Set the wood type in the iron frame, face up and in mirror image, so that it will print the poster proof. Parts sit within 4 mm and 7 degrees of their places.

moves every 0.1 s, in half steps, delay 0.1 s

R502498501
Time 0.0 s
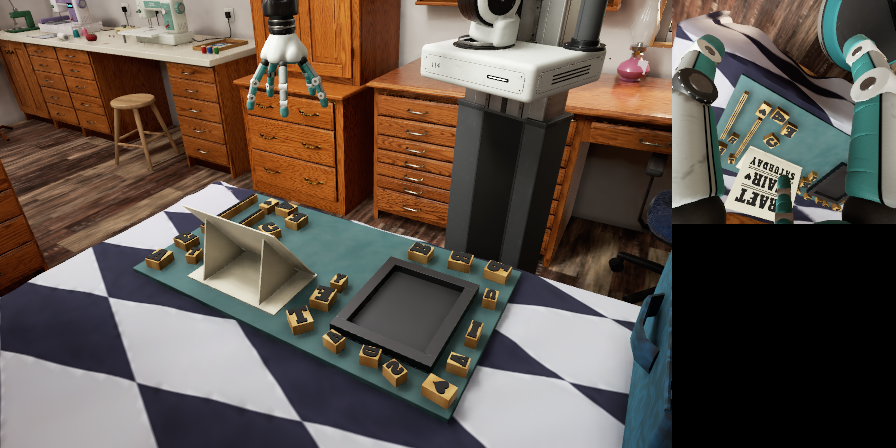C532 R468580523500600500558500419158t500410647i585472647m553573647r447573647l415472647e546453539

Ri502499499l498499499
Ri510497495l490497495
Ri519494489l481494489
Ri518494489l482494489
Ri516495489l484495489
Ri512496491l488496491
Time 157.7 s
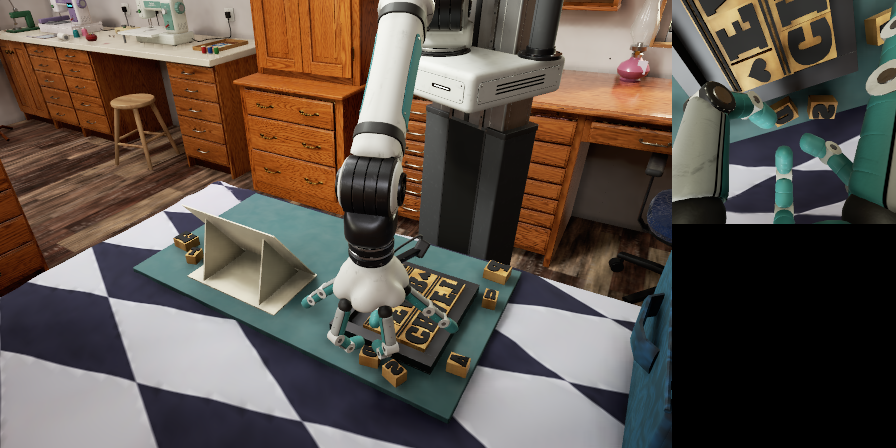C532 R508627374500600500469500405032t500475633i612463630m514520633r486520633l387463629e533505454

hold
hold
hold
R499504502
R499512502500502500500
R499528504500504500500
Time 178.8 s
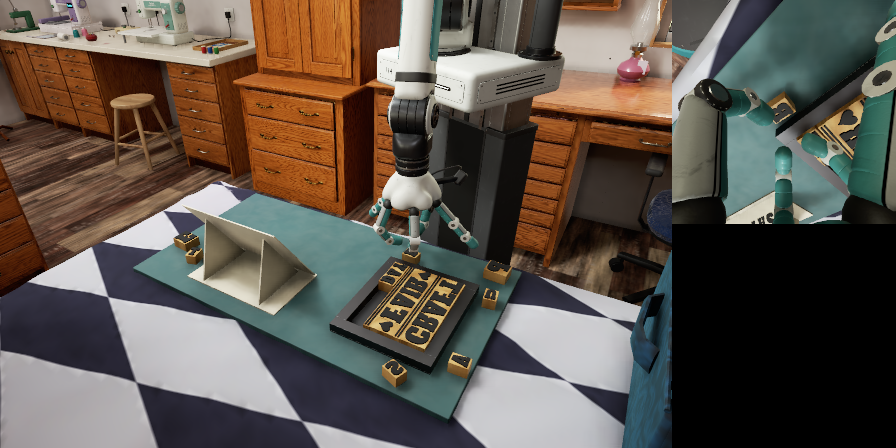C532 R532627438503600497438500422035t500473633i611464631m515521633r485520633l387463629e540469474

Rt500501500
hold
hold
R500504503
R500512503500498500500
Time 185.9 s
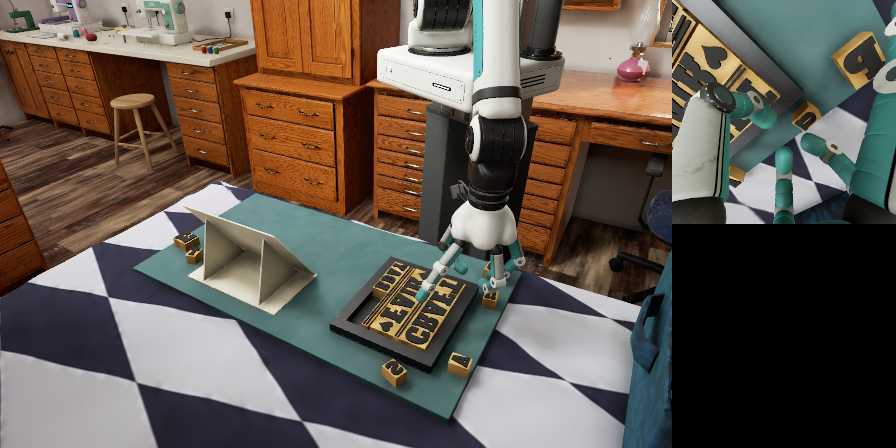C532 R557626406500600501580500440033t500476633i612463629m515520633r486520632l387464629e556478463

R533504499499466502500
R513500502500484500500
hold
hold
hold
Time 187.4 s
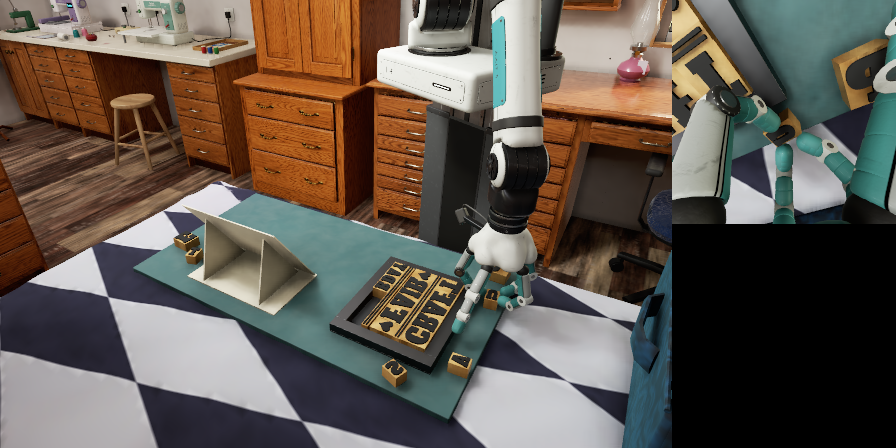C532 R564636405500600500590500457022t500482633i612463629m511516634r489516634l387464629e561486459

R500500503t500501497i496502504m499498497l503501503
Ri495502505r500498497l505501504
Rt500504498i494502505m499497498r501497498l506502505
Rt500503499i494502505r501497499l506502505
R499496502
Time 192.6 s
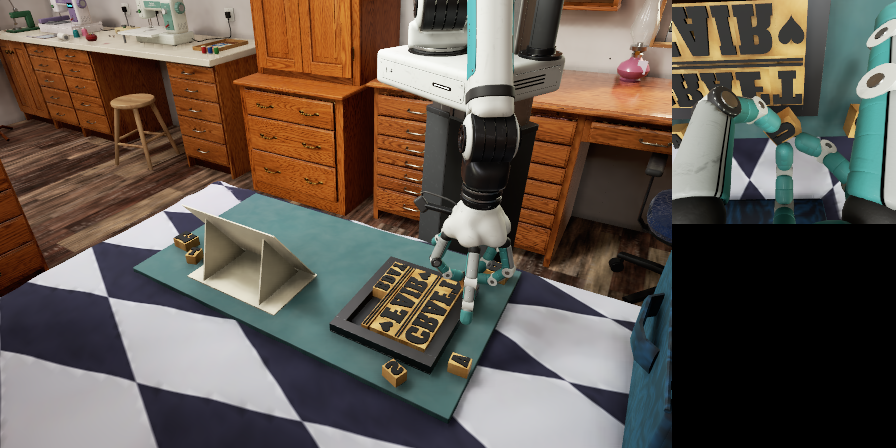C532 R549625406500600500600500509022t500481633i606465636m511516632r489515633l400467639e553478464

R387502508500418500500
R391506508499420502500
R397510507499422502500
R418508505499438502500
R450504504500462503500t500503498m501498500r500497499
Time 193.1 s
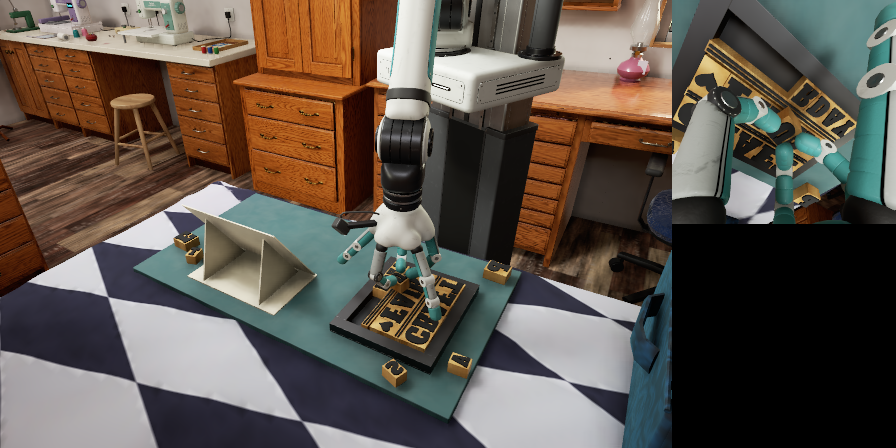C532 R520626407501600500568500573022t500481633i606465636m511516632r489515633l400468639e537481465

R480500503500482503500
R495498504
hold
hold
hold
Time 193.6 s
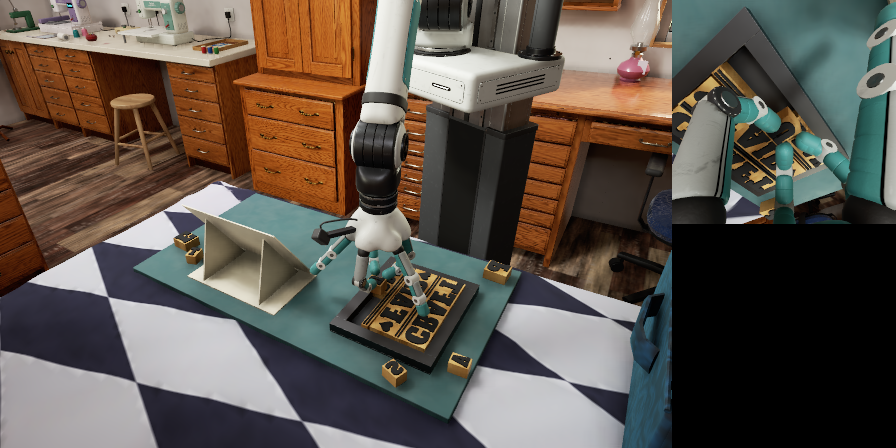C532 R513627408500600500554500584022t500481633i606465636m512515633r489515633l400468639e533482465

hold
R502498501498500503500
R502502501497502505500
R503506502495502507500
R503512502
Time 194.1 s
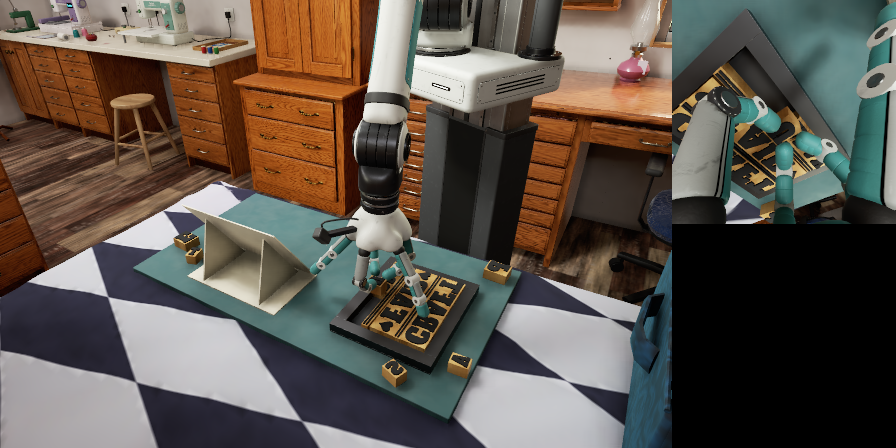C532 R513627408498600499554502584022t500481633i606465636m512515633r489515633l400468639e534482465

R502514501496500502500
R502510501
R504504505
R507502505
R507500505m498499499
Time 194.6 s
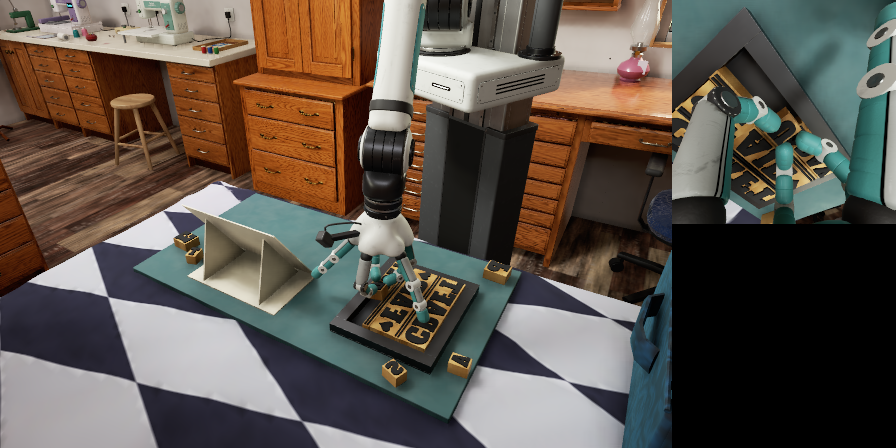C532 R514630408496600497555505584021t500481633i606465636m512514633r489515633l400468639e534483464

R507502505
R505504503
R505510503
R504514505t500502499m500500499r499498499
R504514505t500501500m501500500r499499500
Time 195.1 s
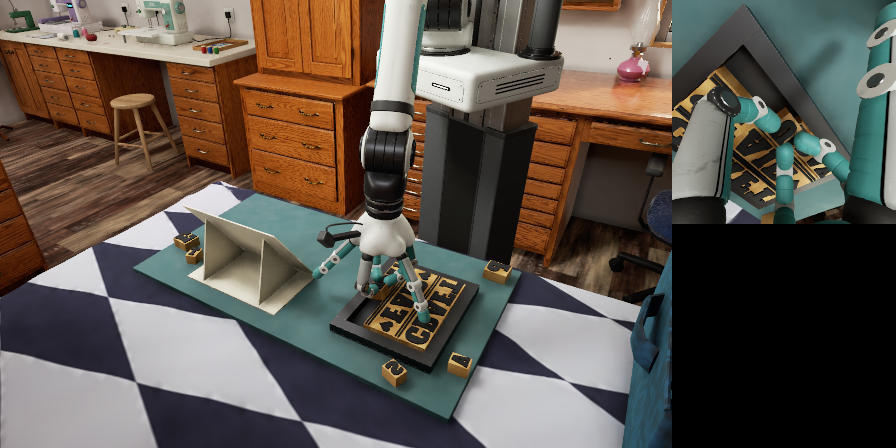C532 R514631408496600496555506584021t500481632i606465636m511514632r490516633l400468639e534483464

R505514503t500500501r499500500
Rt500499501
R502504504t500499500m501501500r499500500
Rt500498500r499501500
Rt500497499m502503500r498502500
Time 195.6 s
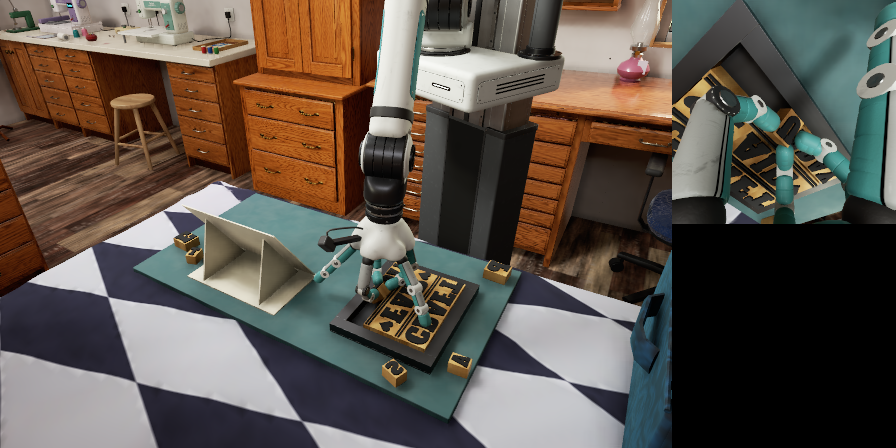C532 R514633408497600495555506583023t500480633i606465636m512514632r489516633l399466639e534484463

hold
Rt500499500m501502500l502502501
Rr499501500l502502502
R502500504t500498500i502499498m501503500r498503499l498501499
R502498504503500502500i505499496r498502500l493500495
R502498501503506500500i506498495l493500495
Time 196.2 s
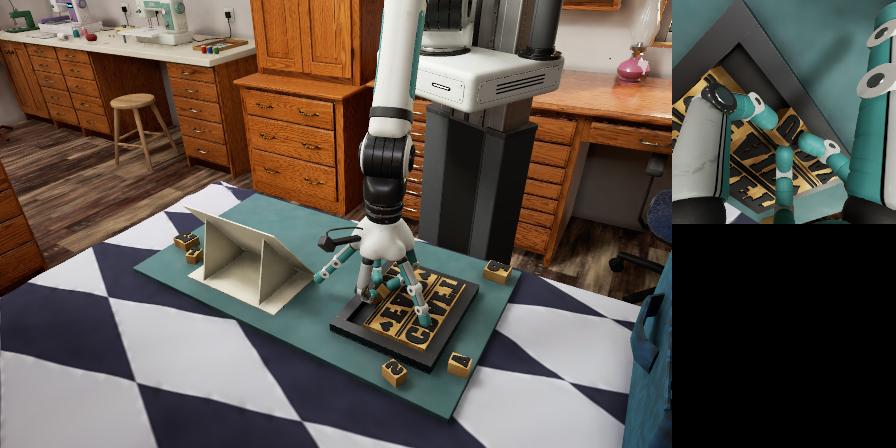C532 R514633408497600495555506583029t500477633i606465635m514518632r487519633l399466638e534484463

R503496500502514497500l491499493
R504494498501528491500i503499497m500501501l492497494
R504496498501540488500
R503498500501536488500l498498498
R504498501500522493500t500502500m499498500r501498500
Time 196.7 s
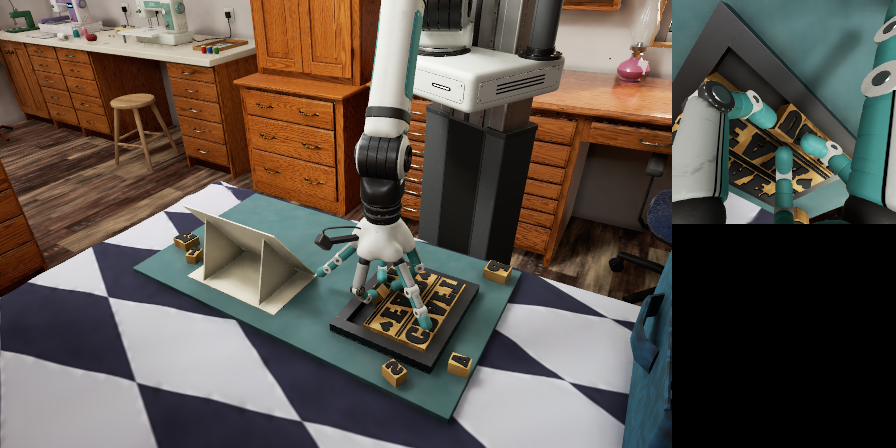C532 R515633407502600497573500569034t500475632i610464631m514520633r486520633l387464629e532485463

R503498500500510497500t500505501m497495500r503496500
R502498501t500508501r503496500
Rt500505500m497496500r503496500
Rt500500499m497496500r503496500
Rt500501498m499499499r501499499
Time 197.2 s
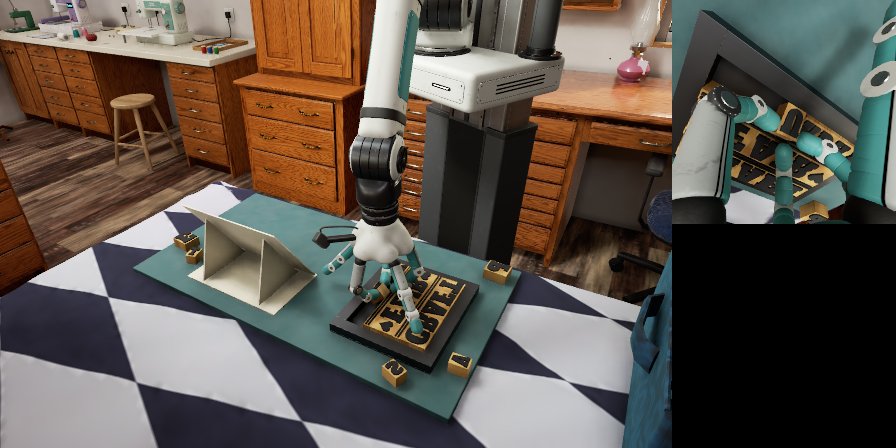C532 R516632407504600497577499564023t500481634i610464632m512516633r488516633l387463629e532485463

Rt500503498i501500499m499499498r501499498l502501502
Ri499501501l504501503
Ri498501502l505502504
Rl504501503
Ri499500501l506502505
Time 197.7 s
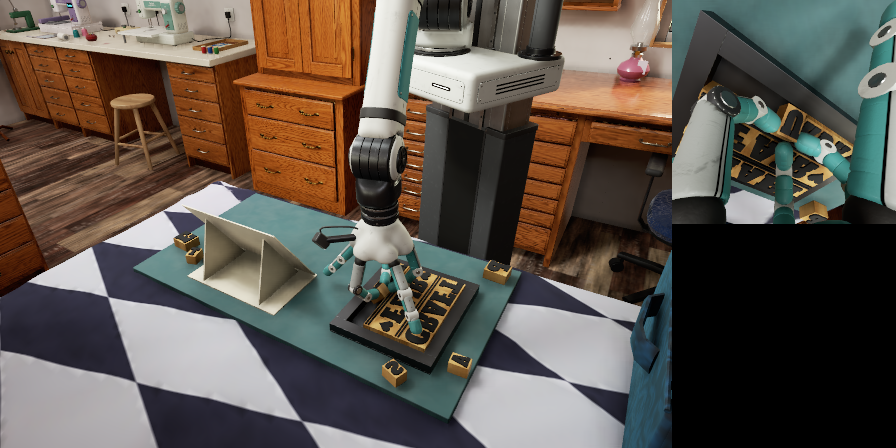C532 R516633407504600497577499564021t500481633i608465634m511515632r490514631l392465633e532485463

hold
Rl505502504
Rm500498499
R500496503i499500501l502501501
R500492503l502501501
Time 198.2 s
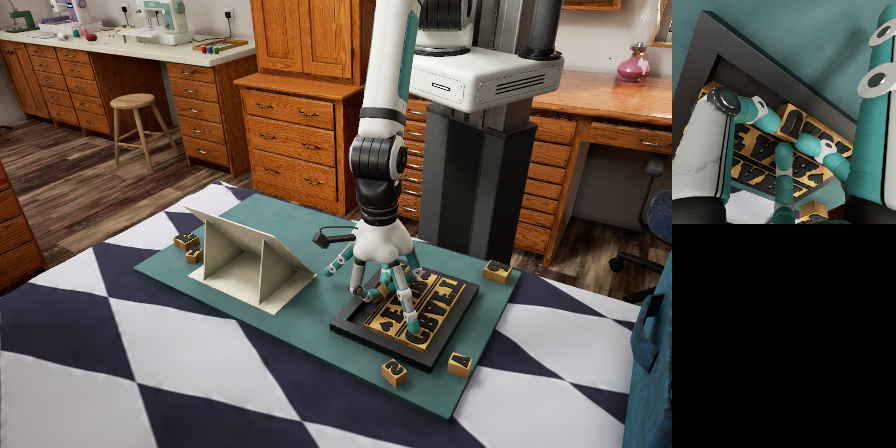C532 R516632407504600497577499564021t500481633i607465635m511515632r490514631l398467638e532485463

R500486503l502500501
R502480504
R500476503l500499500
R500476503l499500500
R500484503
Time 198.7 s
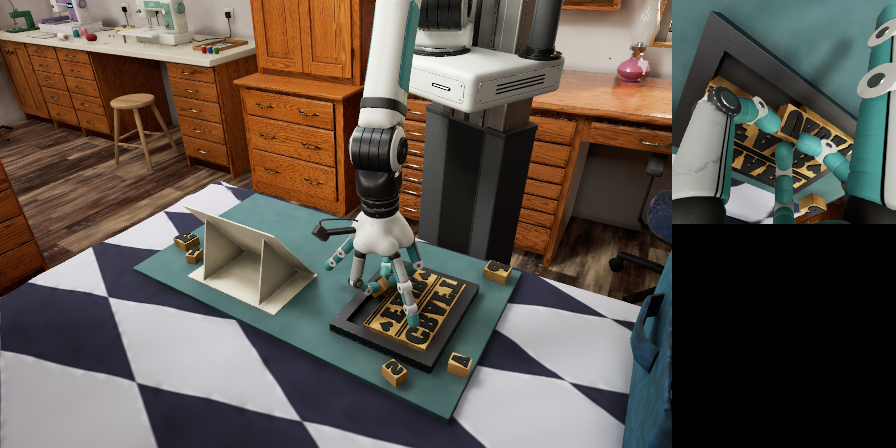C532 R516628407504600497577499564020t500481632i606465635m511515632r490514631l399467639e533483465

R500490503
hold
Rl499500499
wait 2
R497498508502504501500l501500500
R494498515502508501500
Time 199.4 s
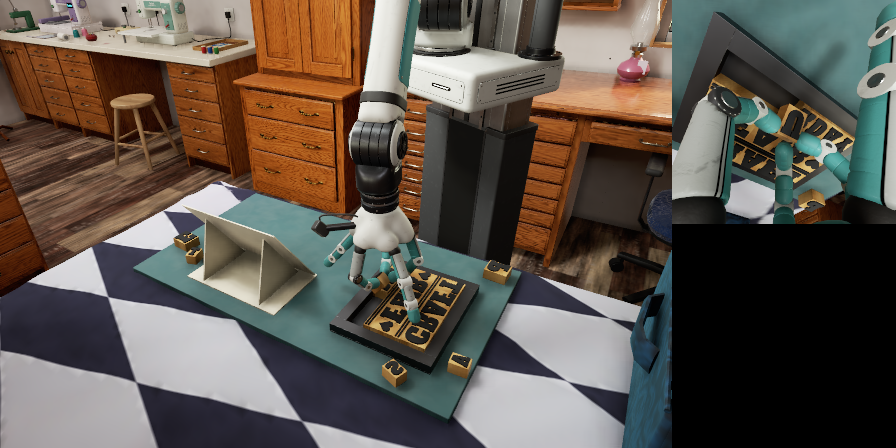C532 R515627407504600497577499563020t500482632i606465635m511515632r490514631l398467638e533481466

R484496536503520502500
R474496553505534503500
R466496569507542505500
R464496575508544506500
R464498575508546506500
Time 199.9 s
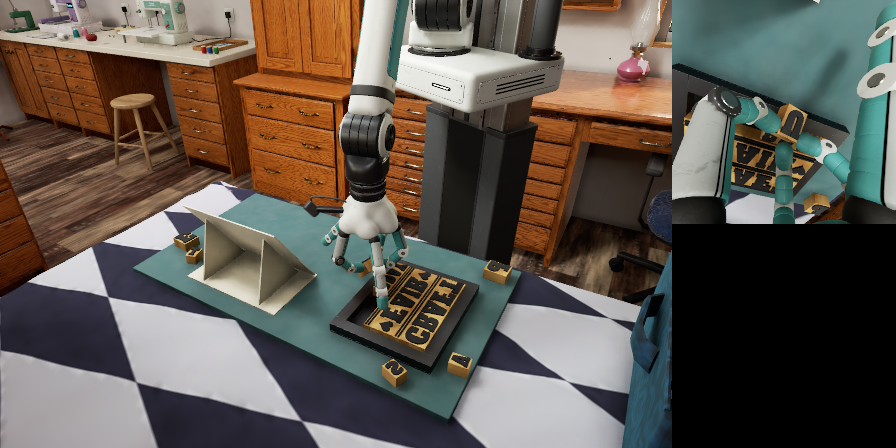C532 R508627421501600501593499537020t500482632i606465635m511515632r490514631l399467638e529477470

R466498572507544507500
R471500561505536506500
R480506545504526505500
R490518525503516502500
R497528510
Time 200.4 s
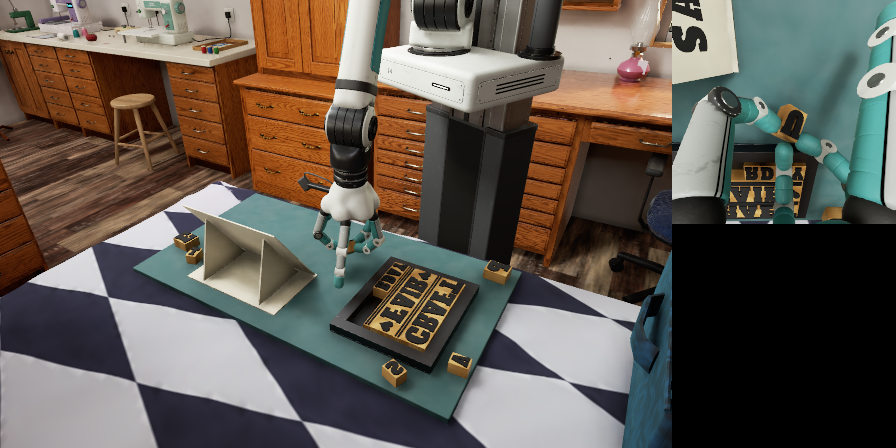C532 R502629435498600506600502508020t500482632i606465635m511515632r490514631l399467638e525476473

R499530502
R500524503
R502512501499500502500
R503504500
R503502495
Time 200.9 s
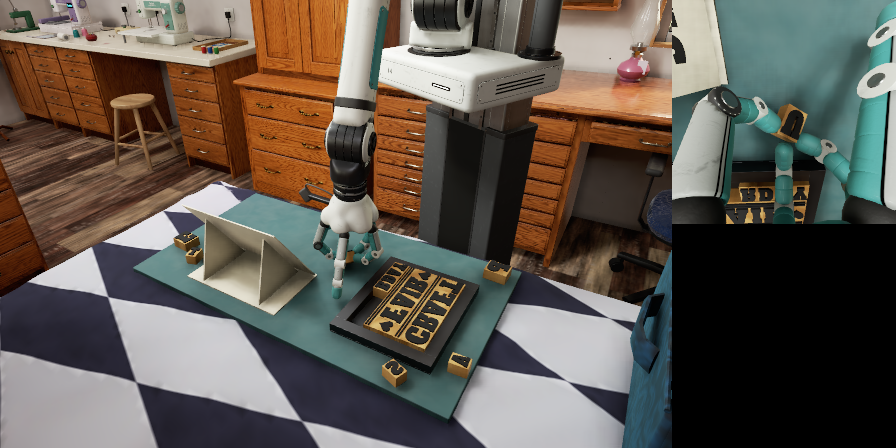C532 R502634435497600506600502508020t500482632i606465635m511515632r490514631l399467638e524480471

R504504491
R506502492
R505502496t500501499m499499499
R503500500t500501500m499500500
Rt500499500m500501500
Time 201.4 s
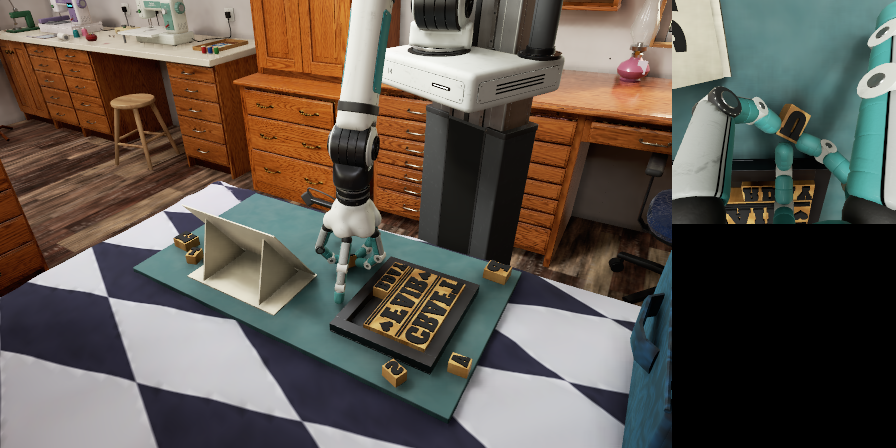C532 R503635433497600506600503508020t500482632i606465635m511515632r490514631l399467638e525481469

Rr499501500
Rt500498500m501501500
Rm502501500r499502500
Rt500497500m503502500r498503500
Rt500494500i502499498m504504500r496505501l496499497
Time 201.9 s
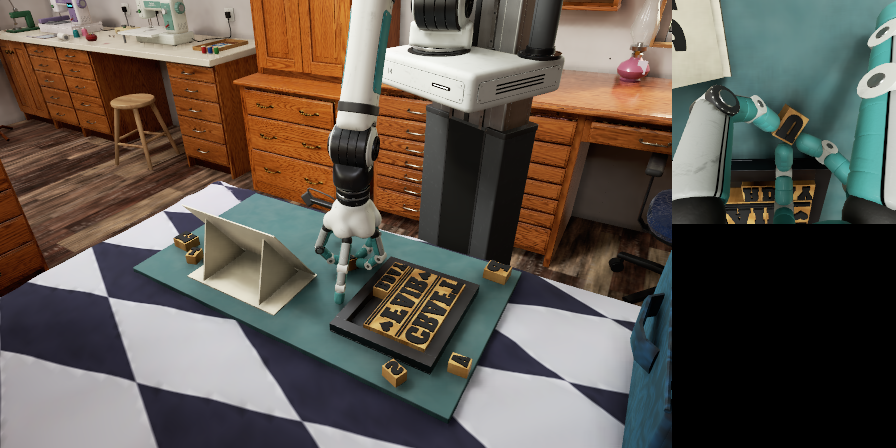C532 R503635433497600506600502508025t500479633i606465635m512517632r489516631l399467638e525481469

Ri504499496r496505501l492498495
Ri505499495l492497494
Ri505499496l493497494
Rl496499496
Ri502499498l496499496
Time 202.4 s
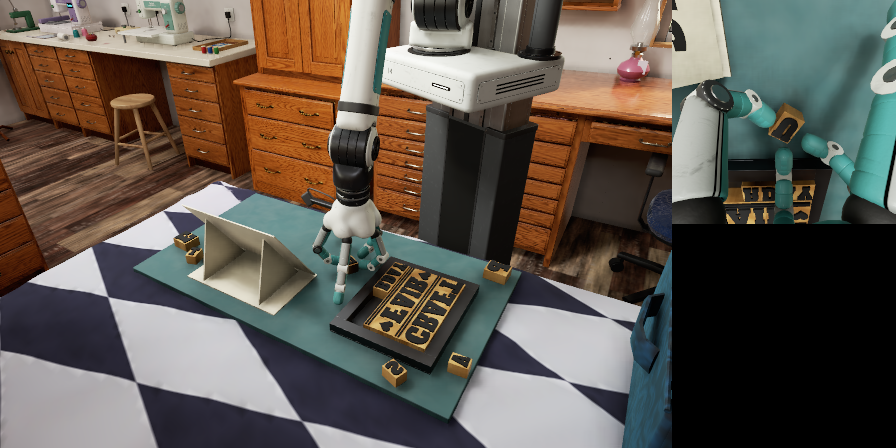C532 R503635433497600506600502508035t500474633i612464630m515521632r485520632l392465634e525481469

Rl493498494
hold
R502492501l496499496
R502486501l497499497
R500476503
R500468503l498499498
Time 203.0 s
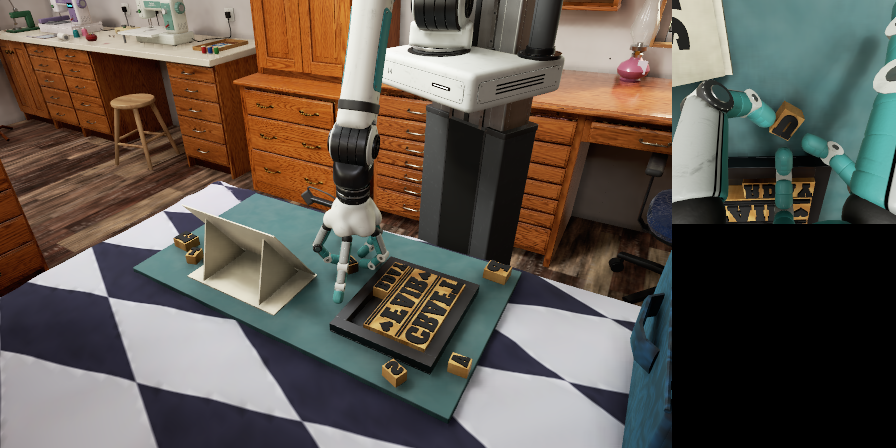C532 R503634433497600506600502508036t500474633i613463629m515521632r485521632l389464631e525479470

R499470502l497499497
R500482503l498499498
R500492503
hold
hold
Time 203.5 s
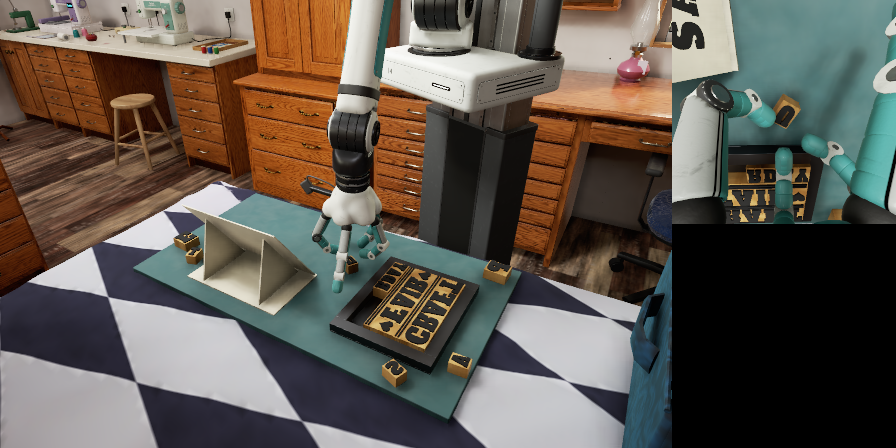C532 R503629433497600506600503508036t500474633i613463629m515521632r485521632l388463630e526476472

R502496501
Rt500502500m499499500r501499500
R500494503500498500500t500502499i499500501l501500501
R499492504500496500500t500502498i496501504m499499499r501499499l503501503
R499490504497484498500t500501500i501500500m500501500r500500501l500501500
R500492507495470497500t500502499i498501502m499499499r501499499l501501501
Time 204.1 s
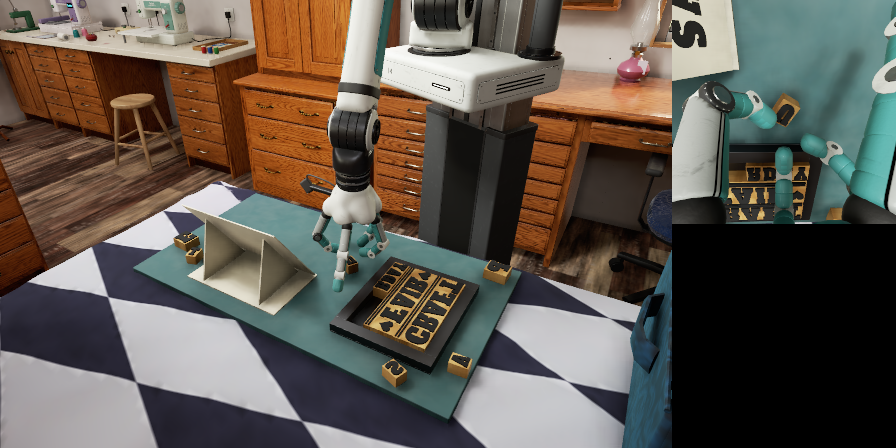C532 R503628433497600506600502509033t500476632i612463630m515520632r486520632l388463630e526476473

R500496510493458495500t500501500i497501502m499499500l502501502
R500498510493454495500t500499501i502499498m500500501r500500501l497499497
R500498507495466497500i504499496m500500501r500500501
R500498507497480498500t500499501
hold
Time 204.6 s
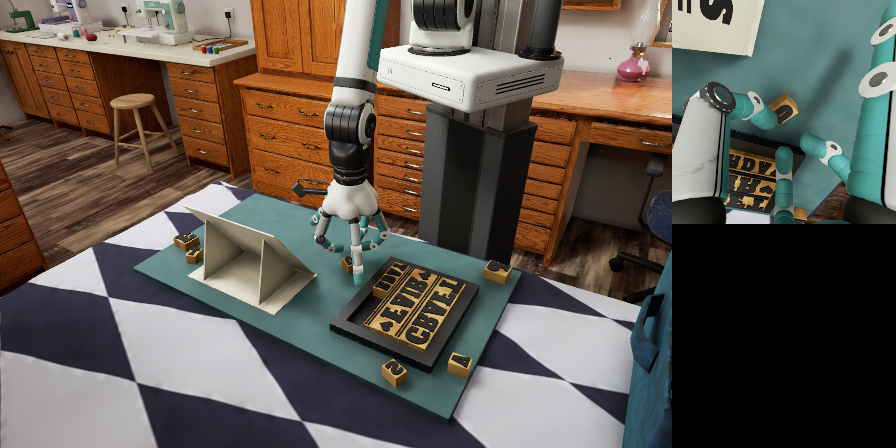C532 R503627434500600501591500541032t500476632i610464632m514520632r486520633l389465631e525474475

hold
hold
R502506501
R502514501
R502528504
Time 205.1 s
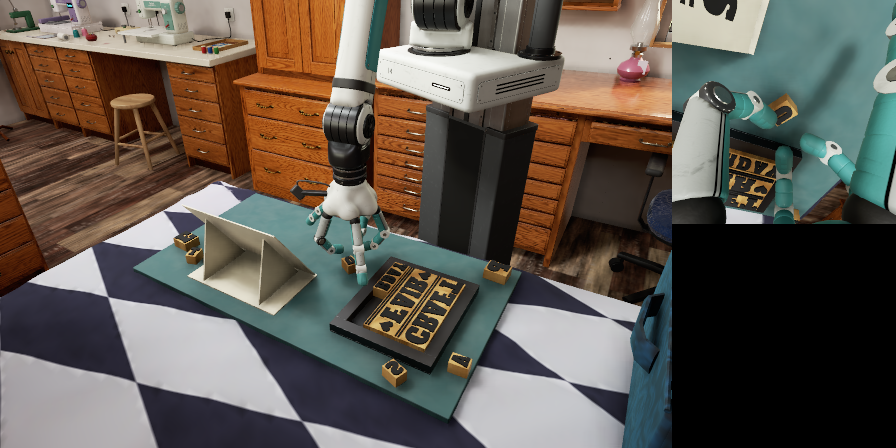C532 R503628434500600500590500544032t500476632i613464629m514520632r486519633l389464631e525474475

R500536503
R500532503
R502520501t500502500m499499500r501499500l498499498
R502508501t500505500m497496500r503496500
R500502503t500508500m495493500r505493500
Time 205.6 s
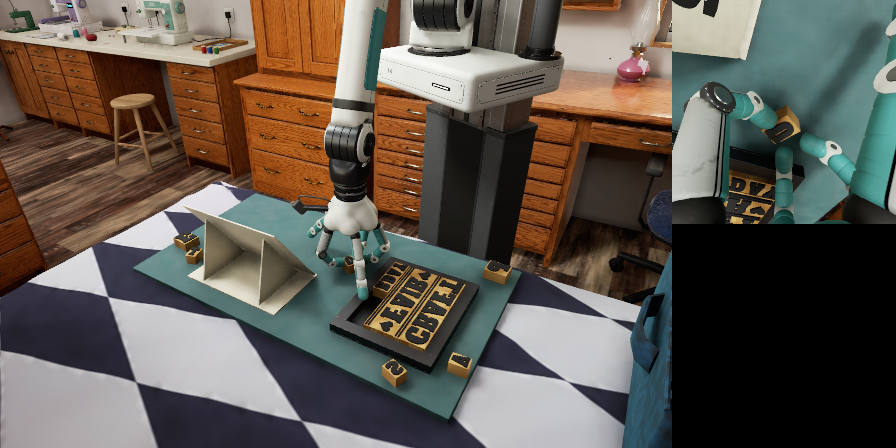C532 R503636434500600500590500544031t500477632i613464629m514519632r486519633l388464630e523480471

Rt500507500m494492500r503496500
Rm497496500r503496500
Rt500501498i499500501m500499498r501498498
Rt500502497i496501504m500498496r501497497l503501503
Ri495502505l505501504
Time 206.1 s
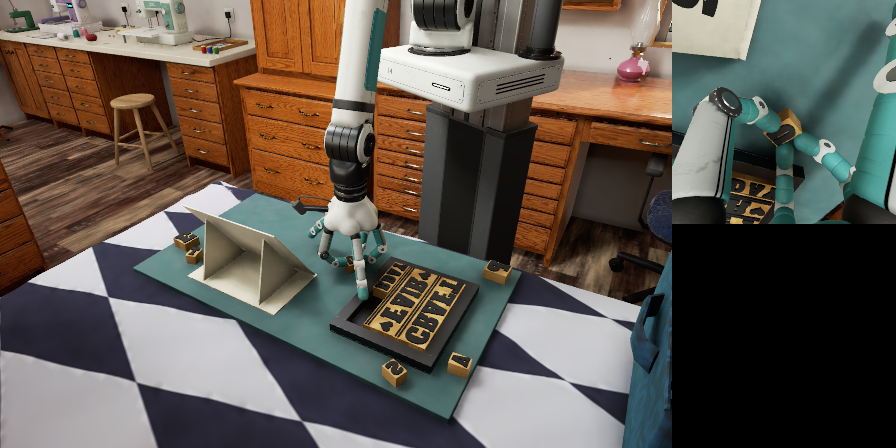C532 R503636434500600500590500544022t500481633i612464629m510516634r490516634l387464629e523480471

R502492501i494502505m500498498l505502505
R502484501t500502499i495502504l505501504
R502470501i495501503l505502504
R502456497500496500500i495502504m501498499l504501503
R510454480500486500500i495502504r500497499l504501503
